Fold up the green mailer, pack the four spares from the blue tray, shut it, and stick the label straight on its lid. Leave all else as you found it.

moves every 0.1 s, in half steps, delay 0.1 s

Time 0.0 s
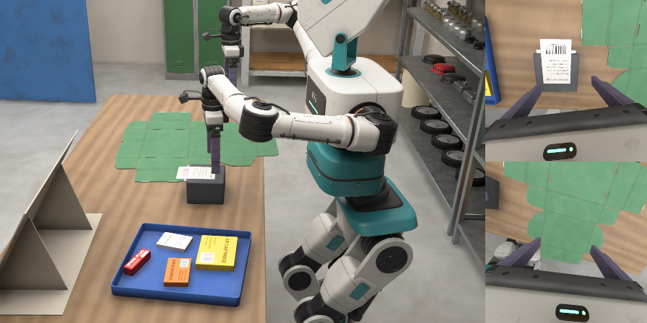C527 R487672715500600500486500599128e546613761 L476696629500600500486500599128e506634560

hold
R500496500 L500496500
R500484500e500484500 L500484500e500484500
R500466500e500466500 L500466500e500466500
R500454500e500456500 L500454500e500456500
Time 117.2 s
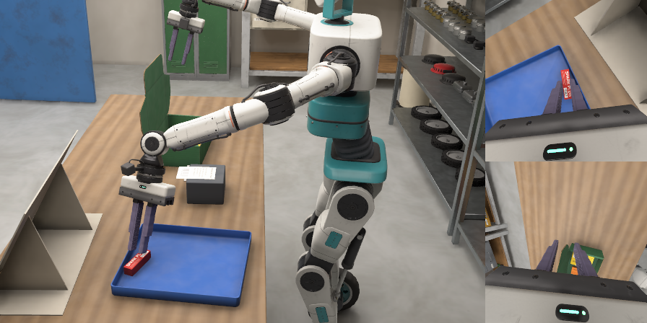C527 R435658760475596493596524488040e521613787 L433709532483591463409500541009e515624564

hold
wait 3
L497506495
L492516485
L492524485
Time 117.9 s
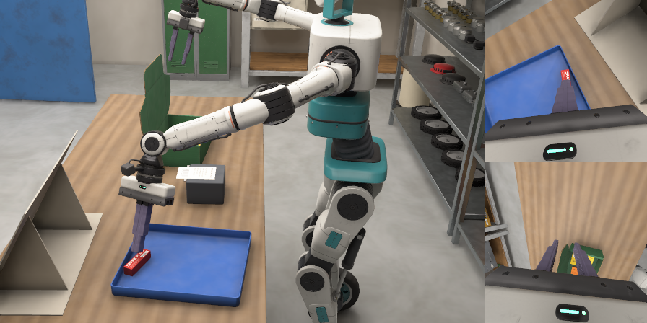C527 R436658760475596493596524488040e521613787 L433709531483591463409500541000e515624564

L497526491
L502518500
L510510503
L515510506
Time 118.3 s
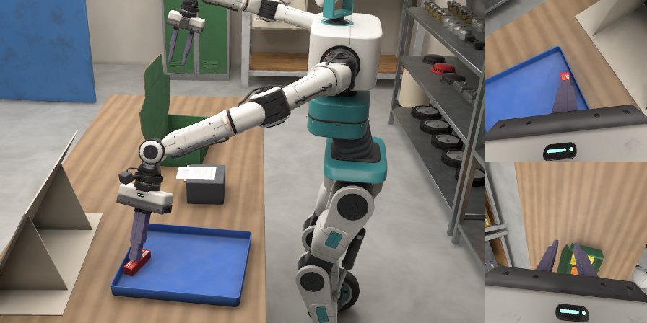C527 R436658760475596493596525488040e521613787 L432713529483591463409499541000e513627566

L521510507
L523510507
L521510505
L516506502
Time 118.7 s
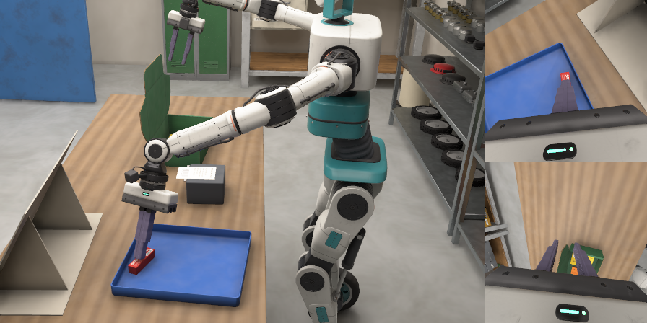C527 R436658760475596493596524488040e521613787 L435713531482591463409499541000e517626563

L510496499
L506486503
L502474512
L504476515
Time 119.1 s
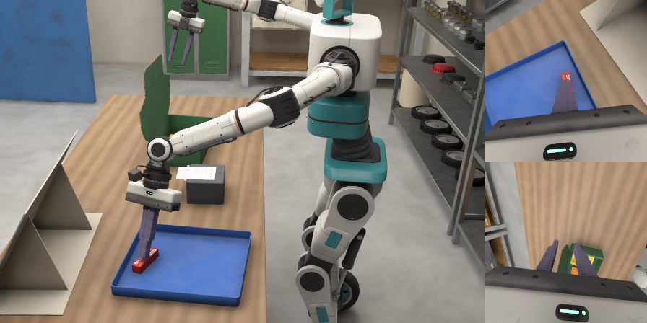C527 R435658760475596493596524488040e521613787 L437712531483591463409500541000e519625561

hold
hold
hold
L500500502
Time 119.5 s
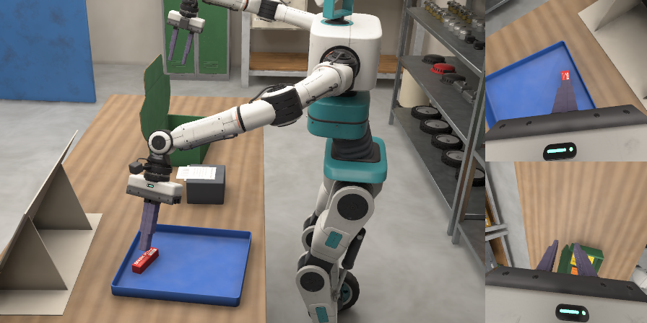C527 R435658760475596493596524488040e521613787 L437709533483591463409500541000e520624561

L500500502500500500540
L502500502
L504500503
hold
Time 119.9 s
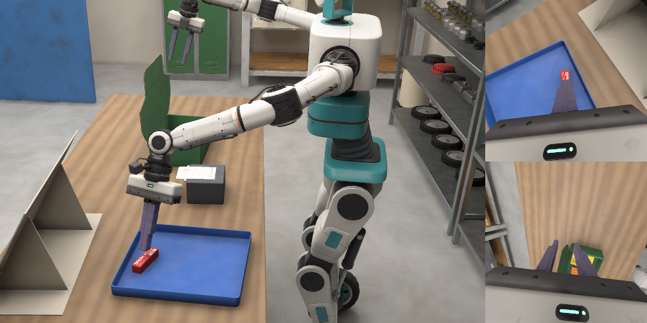C527 R435658760475596493596524488040e521613787 L437709533483591463409500541000e520624561

hold
hold
L500508500
L500524500
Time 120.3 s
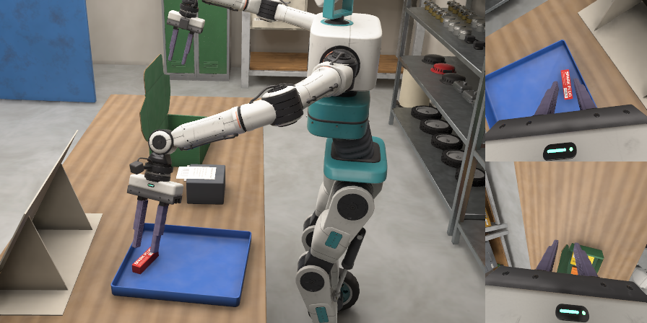C527 R435658760475596493596524488040e521613787 L437709534483591463409500541040e520624560

L500534500
L500534500
L500526500
L500520500
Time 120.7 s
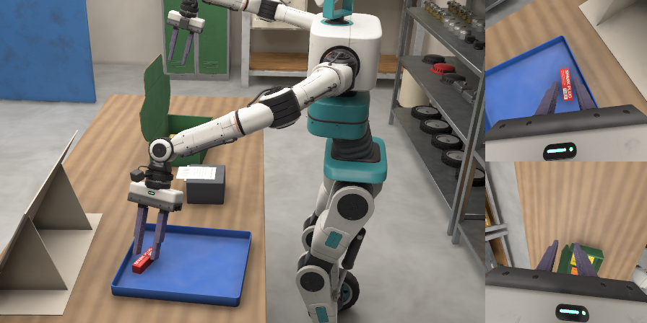C527 R435658760475596493596524488040e521613787 L437715533483591463409500541040e518626562

L500512500
hold
hold
hold
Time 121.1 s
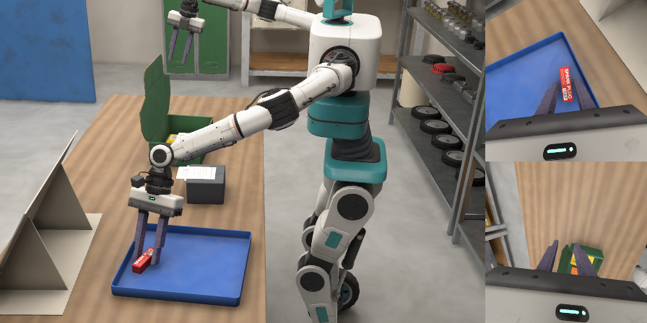C527 R435658760475596493596524488040e521613787 L437718533483591463409500541040e518627562

L500500500500500500477
hold
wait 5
L500500500500500500492
L500494500
